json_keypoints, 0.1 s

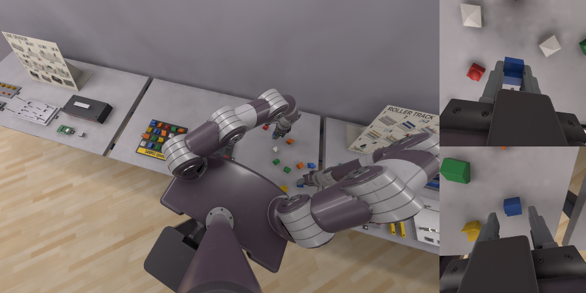R 302 -339 61, 0 0 -100, 35 -94 0, 49. L 495 -93 76, 1 -1 -100, -98 -19 -1, 29. Base. Camera -7 23 884, 32 17 -93, 47 -88 0
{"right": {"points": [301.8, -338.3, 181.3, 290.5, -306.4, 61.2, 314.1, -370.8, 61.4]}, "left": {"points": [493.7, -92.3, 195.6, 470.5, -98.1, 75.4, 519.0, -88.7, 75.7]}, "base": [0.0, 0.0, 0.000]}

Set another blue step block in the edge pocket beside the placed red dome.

{"right": {"points": [302.1, -338.4, 181.5, 290.9, -306.5, 61.4, 314.5, -370.8, 61.7]}, "left": {"points": [468.5, -51.4, 203.6, 450.5, -55.7, 83.6, 487.3, -48.6, 83.6]}, "base": [0.0, 0.0, -0.001]}
